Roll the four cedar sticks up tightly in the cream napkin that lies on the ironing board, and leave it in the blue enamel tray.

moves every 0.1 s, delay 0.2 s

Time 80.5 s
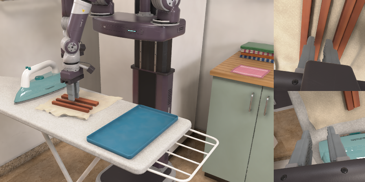C522 R427612578500600500438500421030e432486589 L434627538500600500546500589019e464508553

L496506492
L498510496
L500513499
L500513500
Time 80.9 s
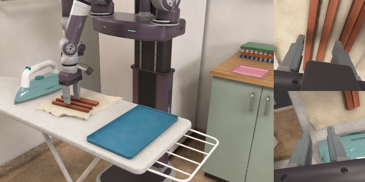C522 R427612578500600500438500421030e432486589 L433629535500600500546500589053e464512551

L501509500
hold
hold
L501499501
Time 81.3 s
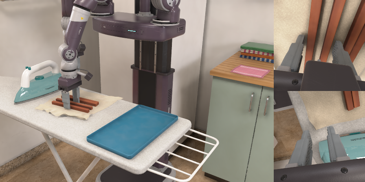C522 R427612578500600500438500421030e432486589 L432634535500600500546500589053e463516551

L501499501500500500471
hold
hold
hold
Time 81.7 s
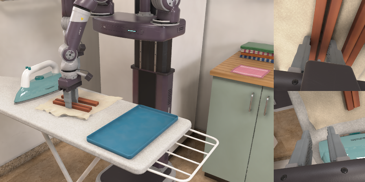C522 R427612578500600500438500421030e432486589 L432634535500600500546500589027e463516551

L501497501
L501487501
L502477503
L508478514
L514486527
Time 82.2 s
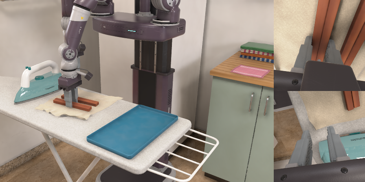C522 R427612578500600500438500421030e432486589 L432631535500600500546500589027e464511551

L516496531
L513501526
L508502515
hold
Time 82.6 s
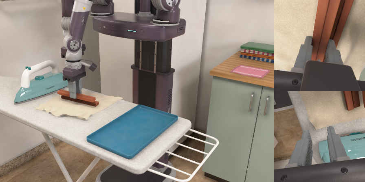C522 R427612578500600500438500421030e432486589 L438626545500600500546500589027e464505557

hold
hold
L501504501
L502510502
